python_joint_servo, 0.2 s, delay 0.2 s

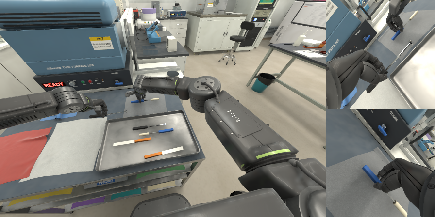R joints 89 3 -107 55 70 -49 53, 676 34 36, 0 0 -100, 98 20 0, 8, tips 13 26 105, 18 48 105, 3 45 105, -11 43 103, -23 43 92. L joints 110 56 -119 113 63 -50 59, 542 209 91, -1 0 -100, -98 19 0, 8, tips 13 -27 104, 18 -49 105, 4 -46 105, -10 -44 103, -23 -44 92. Torso joints 613. Base. Camera 134 -14 504, 68 -13 -72, -19 -98 0
right.servo_j([1.559, 0.057, -1.863, 0.956, 1.213, -0.863, 0.924])
right.gripper.move(0.008)
right.move_thumb(0.013, 0.026, 0.105)
right.move_index(0.018, 0.048, 0.105)
right.move_middle(0.003, 0.045, 0.105)
right.move_ring(-0.011, 0.043, 0.103)
right.move_little(-0.023, 0.043, 0.092)
left.servo_j([1.913, 0.971, -2.073, 1.974, 1.107, -0.879, 1.023])
left.gripper.move(0.008)
left.move_thumb(0.013, -0.027, 0.104)
left.move_index(0.018, -0.049, 0.105)
left.move_middle(0.004, -0.046, 0.105)
left.move_ring(-0.010, -0.044, 0.103)
left.move_little(-0.023, -0.044, 0.092)
torso.move(0.613)
base.move(0.000, 0.000, 0.000)

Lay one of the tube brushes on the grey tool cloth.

right.servo_j([1.539, 0.049, -1.868, 0.939, 1.201, -0.849, 0.926])
right.gripper.move(0.000)
right.move_thumb(0.012, 0.043, 0.099)
right.move_index(0.017, 0.040, 0.102)
right.move_middle(0.004, 0.040, 0.102)
right.move_ring(-0.010, 0.039, 0.101)
left.gripper.move(0.000)
left.move_thumb(0.012, -0.041, 0.099)
left.move_index(0.017, -0.042, 0.103)
left.move_middle(0.004, -0.041, 0.102)
left.move_ring(-0.010, -0.042, 0.102)
left.move_little(-0.023, -0.045, 0.092)
